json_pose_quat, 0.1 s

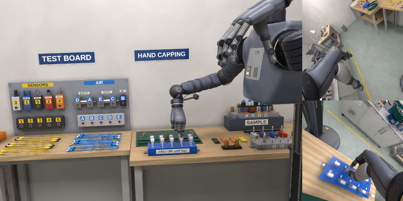R 339 -356 99, 0 -19 -98, 4 98 -19, 1, tips 15 34 124, 16 57 125, 7 45 63, -10 43 56, -22 42 51. L 292 366 485, 0 0 -100, -100 0 0, 96, tips 15 12 123, 21 -106 124, 4 -106 125, -13 -107 122, -28 -104 102. Base. Camera 539 986 505, -4 -99 -17, -100 4 -4
{"right": {"position": [0.339, -0.356, 0.099], "rotation": [0.000, 0.018, 0.995, -0.096], "gripper": 0.001, "thumb": [0.015, 0.034, 0.124], "index": [0.016, 0.057, 0.125], "middle": [0.007, 0.045, 0.063], "ring": [-0.010, 0.043, 0.056], "little": [-0.022, 0.042, 0.051]}, "left": {"position": [0.292, 0.366, 0.485], "rotation": [0.000, 0.707, -0.707, 0.000], "gripper": 0.096, "thumb": [0.015, 0.012, 0.123], "index": [0.021, -0.106, 0.124], "middle": [0.004, -0.106, 0.125], "ring": [-0.013, -0.107, 0.122], "little": [-0.028, -0.104, 0.102]}, "base": [0.000, 0.000, 0.000]}

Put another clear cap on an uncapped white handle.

{"right": {"position": [0.339, -0.360, 0.095], "rotation": [-0.001, 0.017, 1.000, -0.013], "gripper": 0.000, "thumb": [0.016, 0.043, 0.121], "index": [0.018, 0.048, 0.122], "little": [-0.021, 0.042, 0.051]}, "left": {"position": [0.291, 0.365, 0.485]}}
